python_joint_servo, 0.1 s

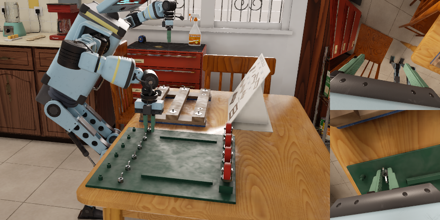R joints 96 101 -83 108 89 -71 -71, 342 -578 784, 1 0 -100, 98 -20 1, 17. L joints 140 69 -84 109 104 -109 43, 449 377 1019, 0 0 -100, 0 -100 0, 110. Torso joints 340. Base. Camera 367 -1925 1338, 3 94 -33, 100 -2 2
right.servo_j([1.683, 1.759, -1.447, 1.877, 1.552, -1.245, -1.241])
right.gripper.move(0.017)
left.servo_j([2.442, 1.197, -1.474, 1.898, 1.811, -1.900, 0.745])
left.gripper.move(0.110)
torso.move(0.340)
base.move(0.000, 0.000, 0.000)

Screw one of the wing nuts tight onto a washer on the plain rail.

right.servo_j([1.702, 1.779, -1.393, 1.893, 1.575, -1.315, -1.246])
right.gripper.move(0.008)
